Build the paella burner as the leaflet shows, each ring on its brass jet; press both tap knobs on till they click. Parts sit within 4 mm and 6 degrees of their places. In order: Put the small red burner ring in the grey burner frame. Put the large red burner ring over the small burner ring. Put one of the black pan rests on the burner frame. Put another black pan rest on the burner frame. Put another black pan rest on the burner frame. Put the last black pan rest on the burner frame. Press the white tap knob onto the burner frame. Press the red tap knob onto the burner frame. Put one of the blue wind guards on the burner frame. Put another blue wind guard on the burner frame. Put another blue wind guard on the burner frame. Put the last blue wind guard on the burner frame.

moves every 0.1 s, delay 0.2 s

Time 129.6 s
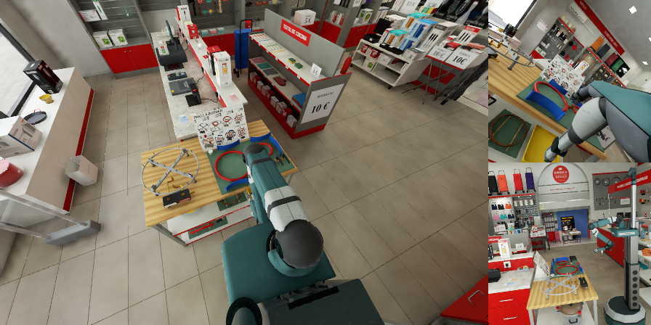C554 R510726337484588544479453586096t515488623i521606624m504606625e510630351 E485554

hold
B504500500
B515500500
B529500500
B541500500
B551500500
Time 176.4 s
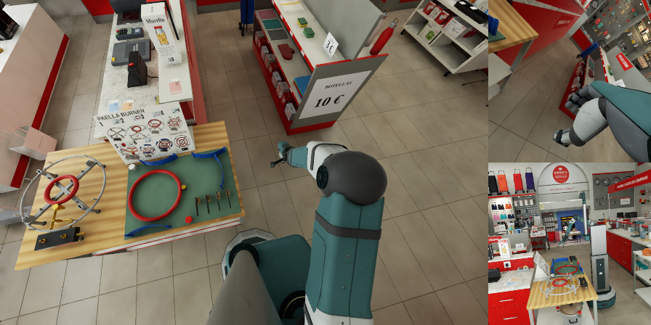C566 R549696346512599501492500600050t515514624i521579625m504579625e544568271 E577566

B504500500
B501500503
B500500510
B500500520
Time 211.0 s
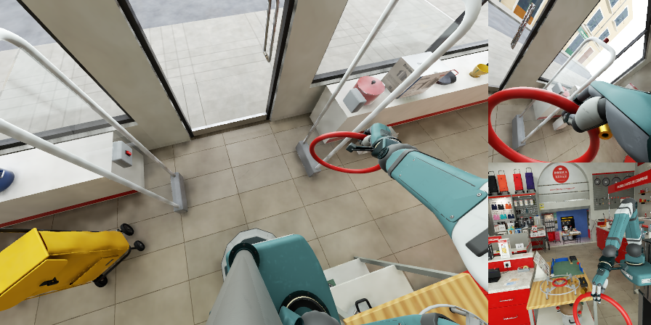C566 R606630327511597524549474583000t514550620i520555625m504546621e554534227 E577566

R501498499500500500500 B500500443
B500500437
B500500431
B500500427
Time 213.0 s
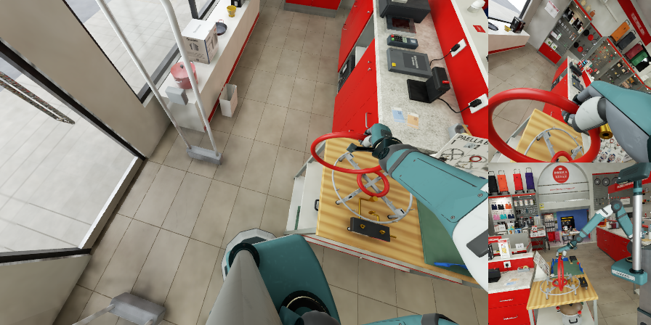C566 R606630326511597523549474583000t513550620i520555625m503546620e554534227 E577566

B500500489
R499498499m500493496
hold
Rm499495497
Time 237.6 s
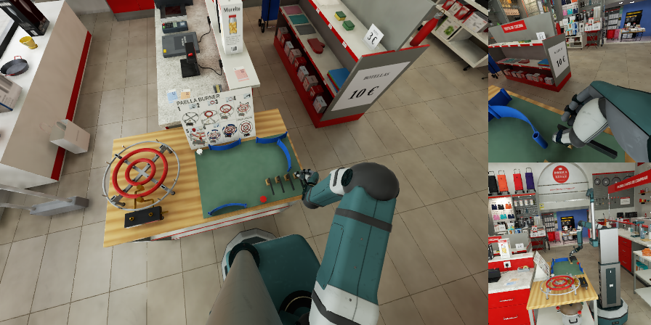C566 R578714330465568564592513536016t515511624i520541616m505543614e567589274 E577566

R498501500500500500500
hold
hold
Rt500519501
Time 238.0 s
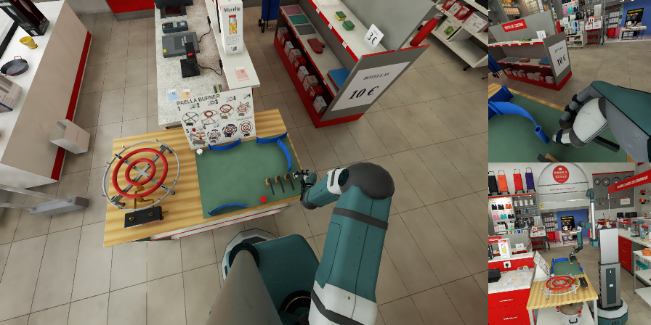C566 R576715330464568564592514536016t515511624i520542616m505543614e566590275 E577566

Rt500525499
Rt501525497
Rt503527493i499499500
Rt503531490i499497499m500499499
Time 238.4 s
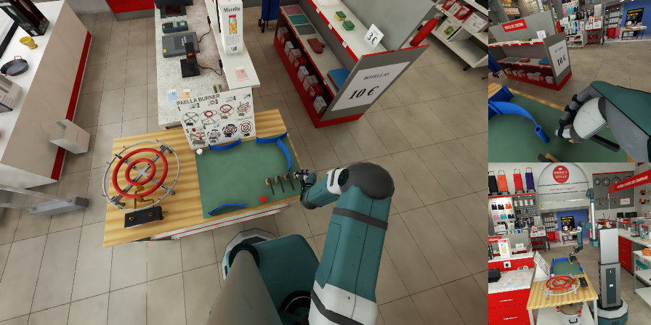C566 R576715330464568564592514536002t515525625i520542616m505543614e566590275 E577566

Rt503532487i500494497m500497498
Rt502532486i501491495m500494496
Rt502532486i502488492m500491494
R501500500t501532486i501486490m499488492
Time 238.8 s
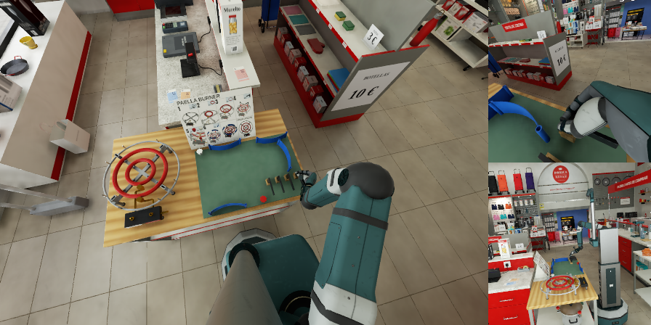C566 R576715330464568564592514537000t515531625i518545618m505546616e566590275 E577566

Ri501485489m500487491
hold
Rt504532486i500496498m500496497
Ri500495497m500495496
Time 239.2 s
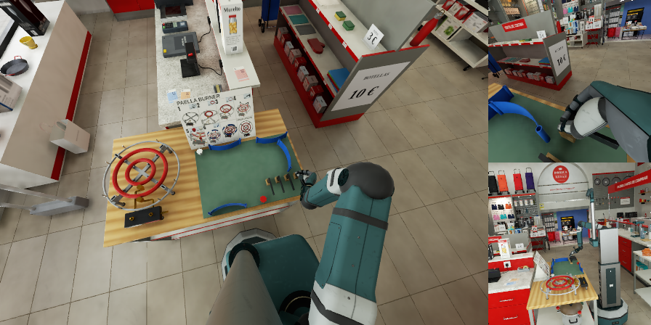C566 R576715330464568564592515536000t514530625i520543617m505545615e566590275 E577566

Ri500492496m501493494
R501497500t503531487i499488494m501490493
R501491500t502531487i499487493m502488491
R501484500i498486491
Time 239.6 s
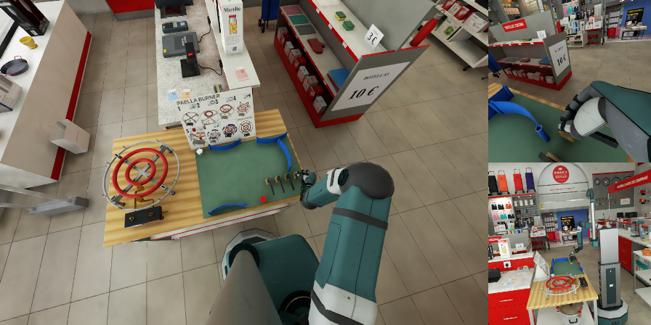C566 R576715330464568564592514537000t515531624i520545618m505546616e566590275 E577566

R501479499
R500472500
R500466500
R496464506500499500500
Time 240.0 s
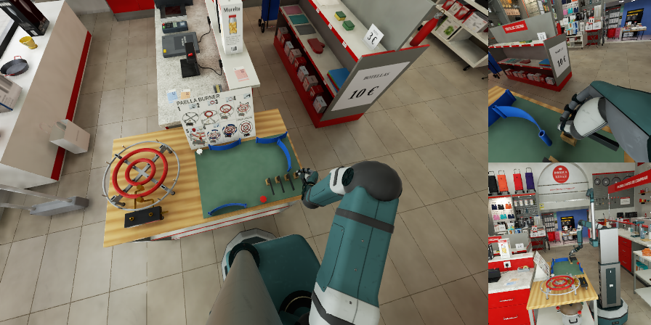C566 R576709329464568564592514536000t515530625i521544618m504545615e566584273 E577566

R490465516500497500500
R483472527500495500500
R476484536499493500500
R470492541499492500500
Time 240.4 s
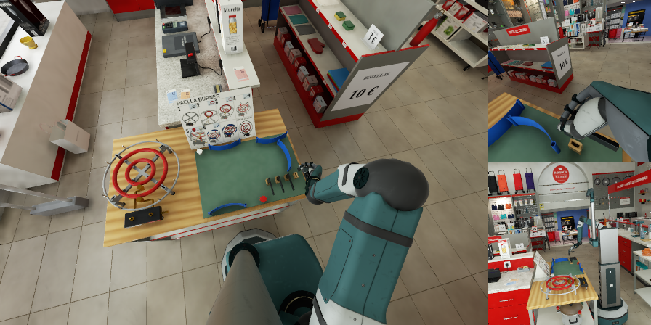C566 R574694333463568563591514538000t515530625i521544618m504545615e562571268 E577566

R468495541499492500500
R466495540500492500500
R464494538500492500500
R463495536499492500500
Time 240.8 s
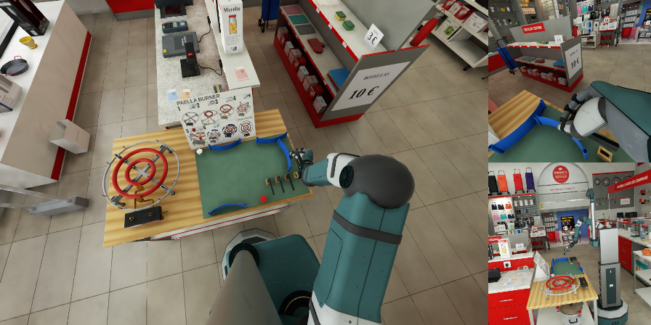C566 R562689349456569558586515548000t515530625i521544618m504545615e554570270 E577566

R462496535499492500500
R461496533500492500500
R460495531500493500500
R459495530500493500500
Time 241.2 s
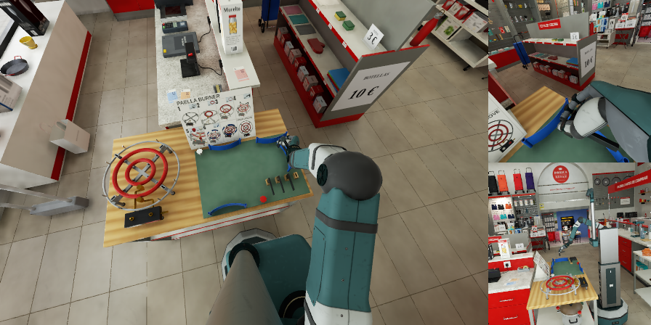C566 R544687367449569551579515559000t515530625i521544618m504545615e544575274 E577566

R457495529500493500500
R456496527499493500500
R455495526499493500500
R455496524500493500500
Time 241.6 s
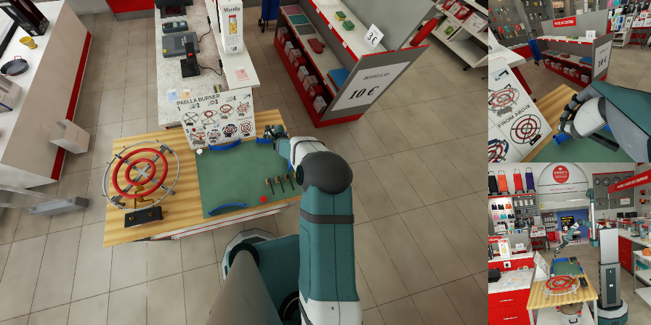C566 R528686379444570545573515566000t515530625i521544618m504545615e538580277 E577566

R454496523500493500500
R459496519500494500500
R468497513500495500500
R480498507
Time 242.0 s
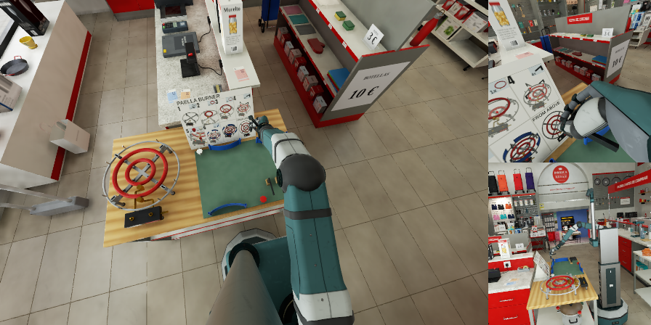C566 R508684390440570538566516573000t515530625i521544618m504545615e529588279 E577566

R492498503
hold
hold
hold
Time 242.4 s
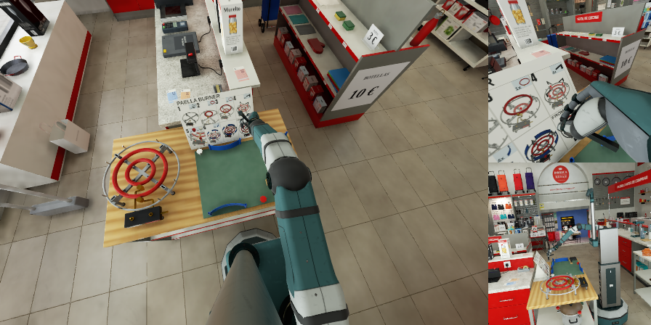C566 R498683394438570535563516576000t515530625i521544618m504545615e525593280 E577566

B498500500
B493500500
B485500499
B476500499
B467500499
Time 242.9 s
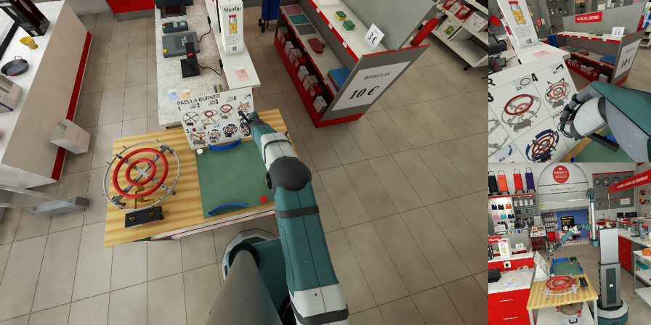C566 R498683394438570536562516576000t515530625i521544618m504545615e524593280 E577566

B460500499
B454500498
B448500497
B443500497
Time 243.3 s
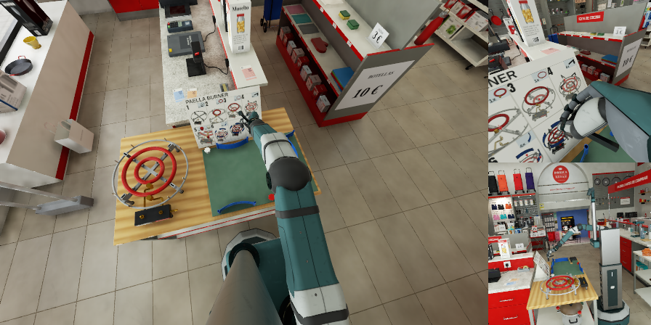C566 R498683394438570536562516576000t515530625i521544618m504545615e525593280 E577566

B438500497
B434500497
B432500497
B431500497
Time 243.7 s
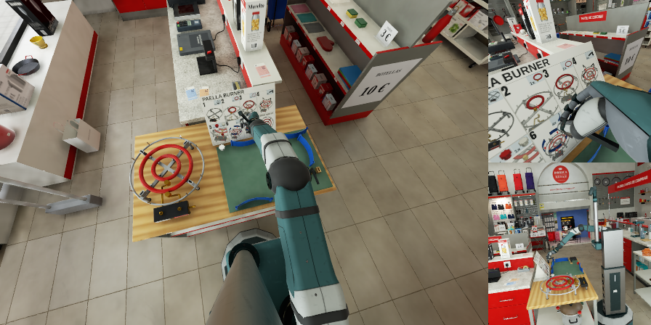C566 R498683394438570536563516576000t515530625i521544618m504545615e521593279 E577566

B430500497
B430500497
B432500497
B434500497
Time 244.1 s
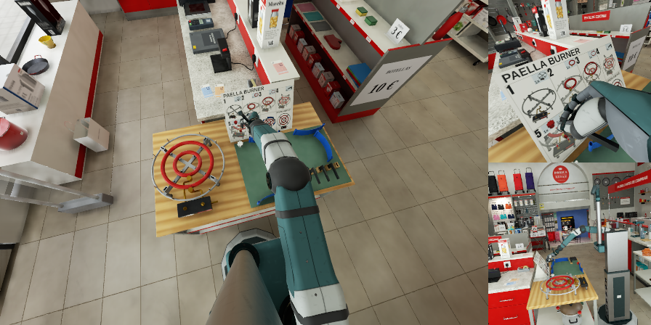C566 R498683394438570536563516576000t515530625i521544618m504545615e521593279 E577566

B437500497
B441500497
B448500497
B454500498
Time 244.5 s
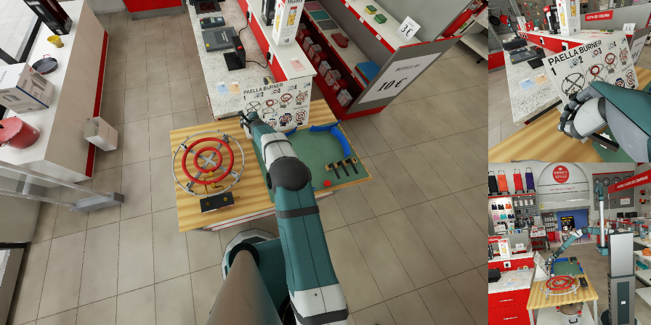C566 R498683394438570536563516576000t515530625i521544618m504545615e525593280 E577566

B460500498
B467500499
B475500499
B483500499
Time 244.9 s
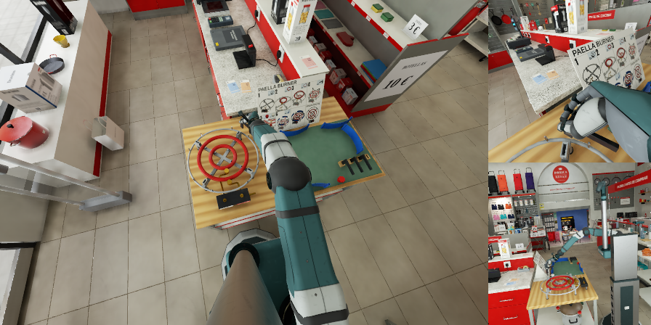C566 R498683394438570536563516576000t515530625i521544618m504545615e525593280 E577566

B492500500
hold
hold
R486501498500498500500 B500500500
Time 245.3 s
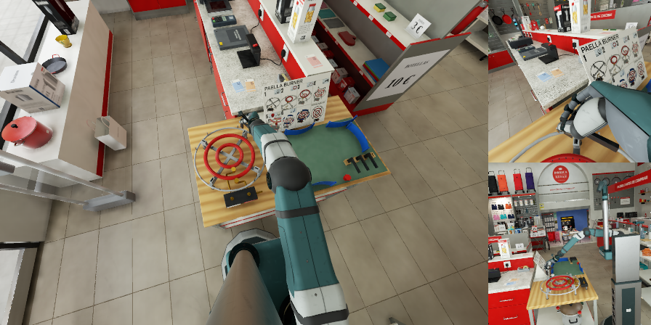C566 R498683394438570536563516576000t515530625i521544618m504545615e526593280 E577566

R470503495500495499500
R459504492501493498500
R453505490501492499500
R451505488501492499500
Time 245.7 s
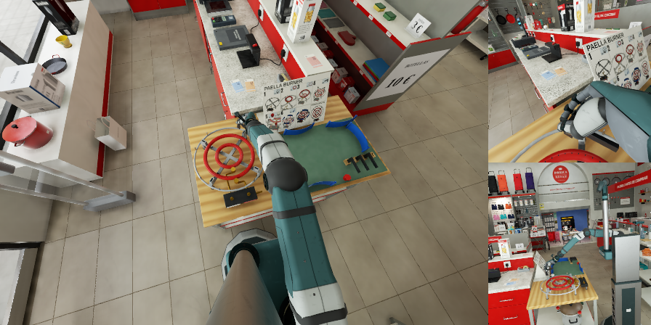C566 R492684393438571533560516579000t515530625i521544618m504545615e522594280 E577566

R450505486501491499500
R449505485501491498500
R449505484501491499500
R450505482501491499500
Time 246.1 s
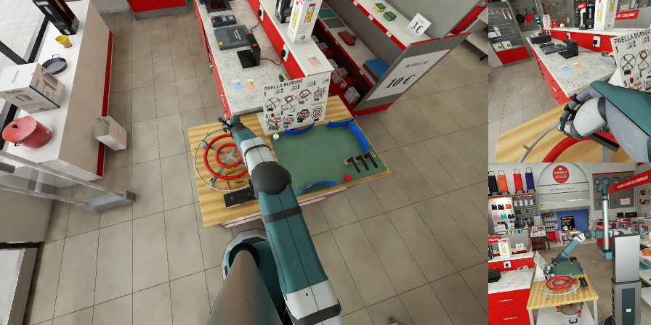C566 R471687388435571526550513586000t515530625i521544618m504545615e514598278 E577566

R453505482501492499500
R462504484500493499500
R472503488500495499500
R485500493
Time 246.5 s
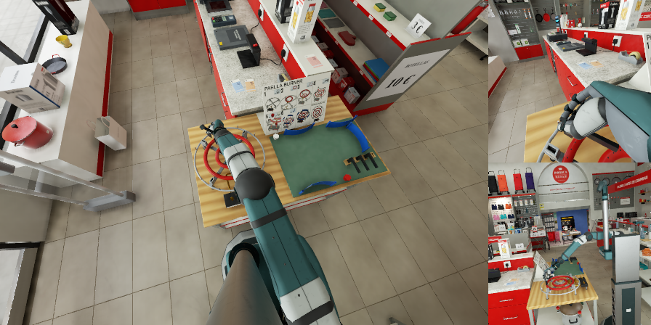C566 R450689381434572519538511592000t515530625i521544618m504545615e505601275 E577566

hold
hold
hold
R500501500
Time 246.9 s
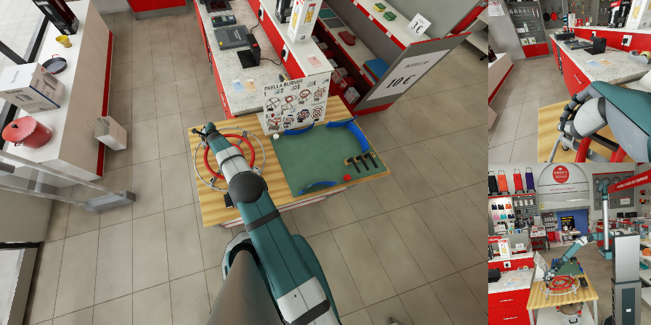C566 R442690377433573516534511593000t515530625i521544618m504545615e501603274 E577566

R500503500501500500500
R500504500
R501504500
R501505499
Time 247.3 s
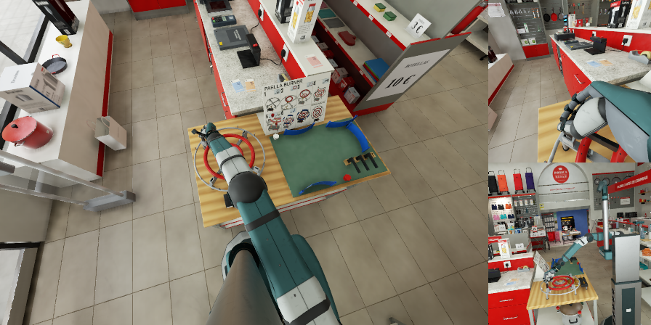C566 R442691377433573516534510594000t515530625i521544618m504545615e501604274 E577566

R500505499
R500505500
R500504500
R501504500
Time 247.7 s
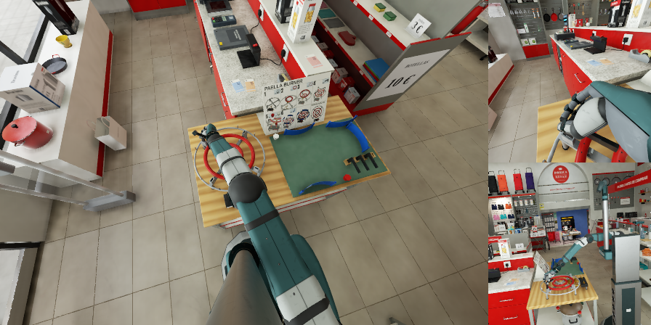C566 R442694377433573516534510594000t515530625i521544618m504545615e501606274 E577566

R501505499
R500505499
R500504500
R500504500
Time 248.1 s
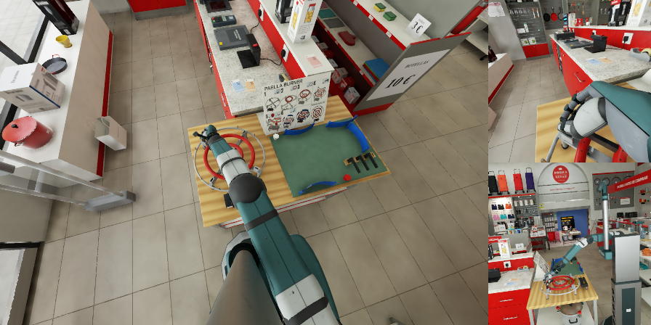C566 R442696377433573516534510594000t515530625i521544618m504545615e501608275 E577566

R501505500
R501505499
R500504499
R500504500
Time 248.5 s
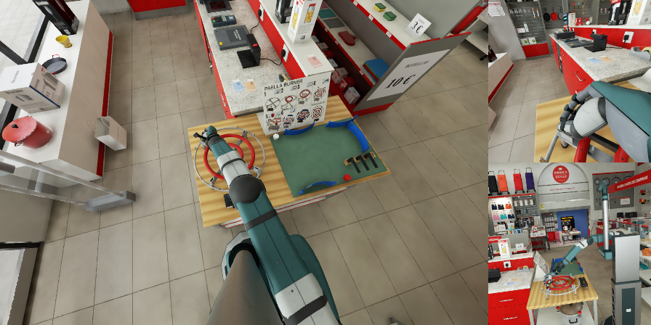C566 R442698377433573516534510594000t515530625i521544618m504545615e501610275 E577566

R500505500
hold
R501503499
hold
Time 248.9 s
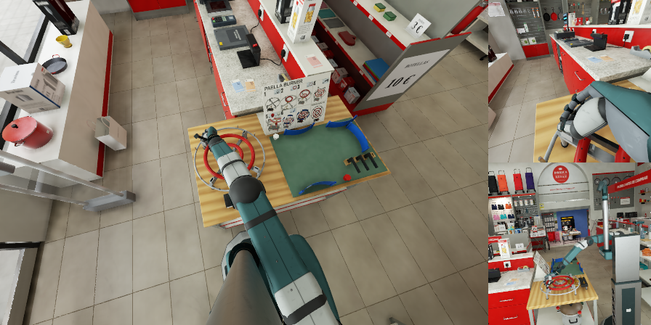C566 R442700378433572516534510594000t515530625i521544617m504544615e501612275 E577566

hold
hold
Rt500487500i499496497m501497498
Rt501475500i499494496m501496498
Rt503473500i499493495m501495497
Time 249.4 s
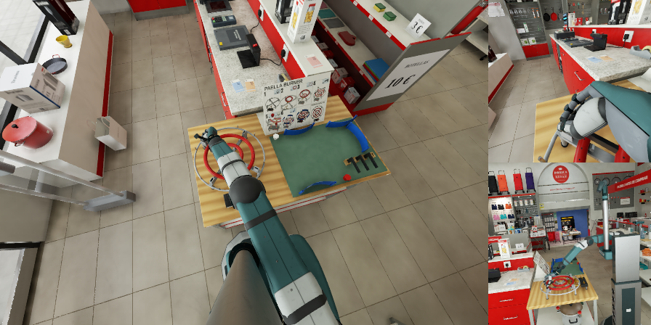C566 R442700378433572516534510594000t515530625i521544617m504544615e501612275 E577566

Rt501483499
Rt499496499m500498498
Rt497505500i500497498m500500499
R499501498i500498499m500501500
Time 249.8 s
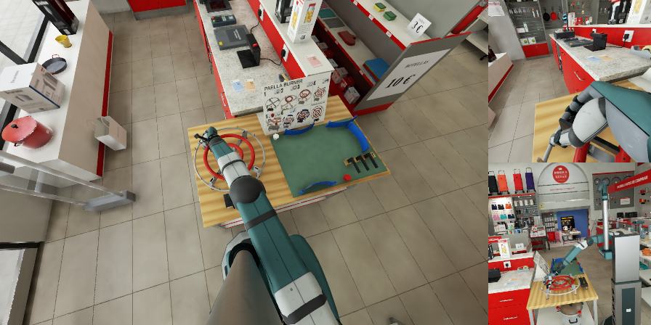C566 R442700378433573516534510594021t518504625i520540615m505541613e501612274 E577566

Rt499505500i500499500m500503501
Ri500499501m500503502
R500501498i500500501m500501501
Ri501500501
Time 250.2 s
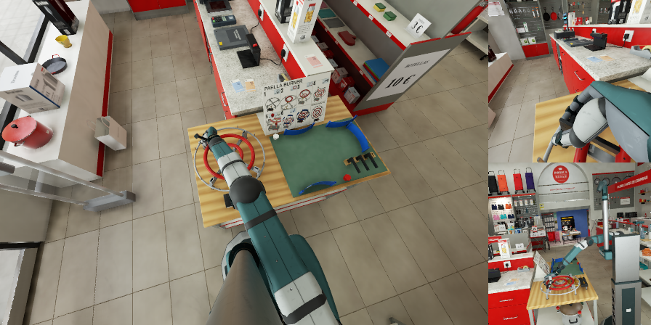C566 R442700378433573516534510594017t514509625i520541615m505542613e501612275 E577566

Ri501499500m500499500
Ri500498498
R501499501i499498497
R502496502i499498496
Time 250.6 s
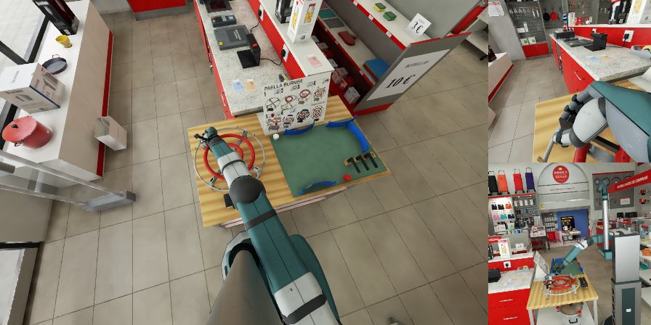C566 R442700377433573516534510594017t515511624i521542617m505543614e501612275 E577566

R502490503i500497496
R503484503i500499499
R504478499501498498500i500501502
R506475492503495494500i500502503
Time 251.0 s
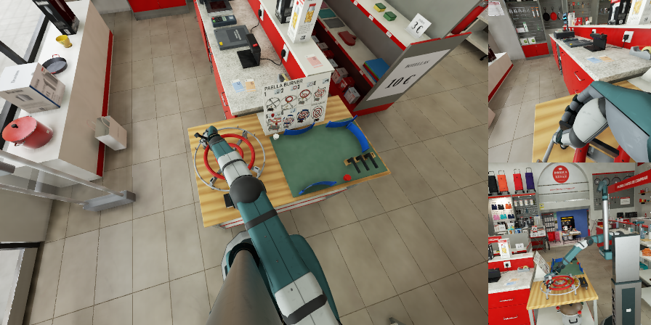C566 R443697379433573516534510593015t515511624i520539613m505543614e502609275 E577566

R513481481505488486500
R520491471508482479500
R524498467509480477500
R525501466508479476500
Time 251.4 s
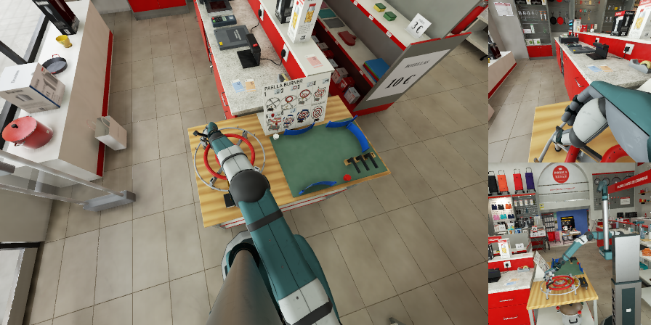C566 R446689375440579514526502596016t515511624i520541616m505543614e503597274 E577566

R525501467508479476500
R525502467508478476500
R526503467508478476500
R526503468508478476500
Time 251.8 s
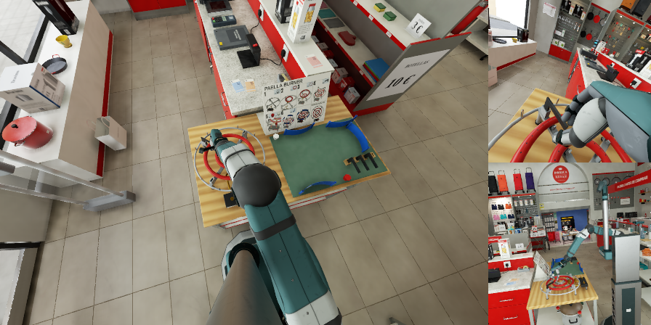C566 R460690359471595512488484598016t515511624i520541616m505543614e506579270 E577566

R526503469508478476500
R526503470508478476500
R527503471507478476500
R527504471507478477500
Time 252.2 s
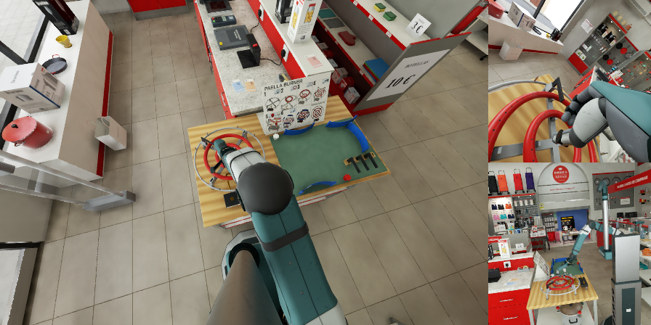C566 R471691347497598519456482588016t515511624i520541616m505543614e508572267 E577566

R527505471507478477500
R526505473507478477500
R526506473507478477500
R524508475507479478500
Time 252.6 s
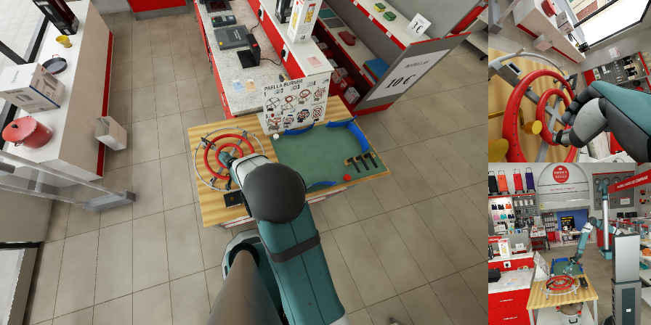C566 R484692335522591534425494566016t515511624i520541616m505543614e511565264 E577566

R516512483504486485500
R508513493502493493500
R503509498
R501503500
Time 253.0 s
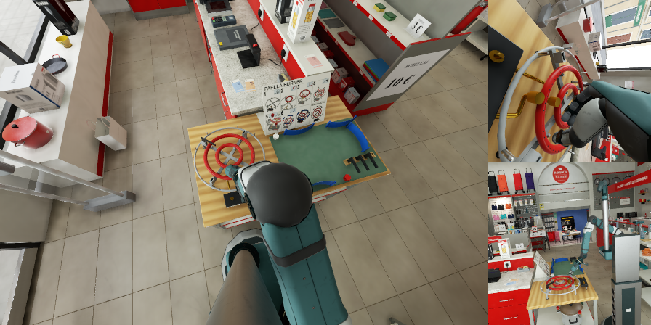C566 R493695325535578551410513542016t515511624i520541616m505543614e512564264 E577566

hold
hold
hold
B503500500
